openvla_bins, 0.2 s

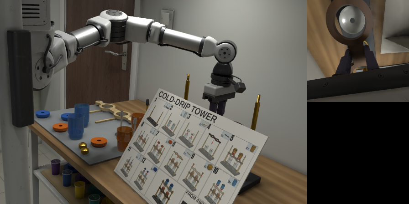R 202 58 1104, -8 95 30, -73 15 -67, 29. Base. Camera 548, 8 -95 -30

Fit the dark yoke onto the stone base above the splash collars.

128 128 128 127 129 128 115 128 128 128
